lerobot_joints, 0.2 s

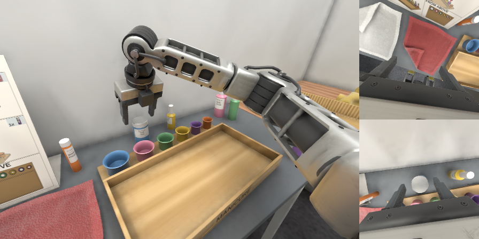R joints 91 35 -71 93 -104 96 -132, 535 -152 92, 34 4 -94, 11 -99 0, 71. L joints 130 45 -91 112 -53 104 -100, 327 164 200, 0 0 -100, 16 -99 0, 110. Torso joints 229. Base. Head -31 31. Camera 117 -46 325, 74 -44 -51, -51 -86 0
{"right_j1.pos": 91.0, "right_j2.pos": 35.4, "right_j3.pos": -71.4, "right_j4.pos": 92.8, "right_j5.pos": -103.5, "right_j6.pos": 96.3, "right_j7.pos": -132.0, "right_grip.pos": 65, "left_j1.pos": 130.4, "left_j2.pos": 45.3, "left_j3.pos": -91.3, "left_j4.pos": 111.7, "left_j5.pos": -52.9, "left_j6.pos": 103.9, "left_j7.pos": -100.0, "left_grip.pos": 100, "t1.pos": 228.7, "forward.pos": 0.0, "left.pos": 0.0, "turn_left.pos": 0.0, "pan.pos": -30.6, "tilt.pos": 30.9}

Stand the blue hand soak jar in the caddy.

{"right_j1.pos": 89.1, "right_j2.pos": 36.0, "right_j3.pos": -72.4, "right_j4.pos": 93.8, "right_j5.pos": -105.4, "right_j6.pos": 94.2, "right_j7.pos": -131.6, "right_grip.pos": 52, "left_j1.pos": 130.4, "left_j2.pos": 45.3, "left_j3.pos": -91.3, "left_j4.pos": 111.7, "left_j5.pos": -52.9, "left_j6.pos": 103.9, "left_j7.pos": -100.0, "left_grip.pos": 100, "t1.pos": 228.7, "forward.pos": 0.0, "left.pos": 0.0, "turn_left.pos": 0.0, "pan.pos": -30.6, "tilt.pos": 30.9}
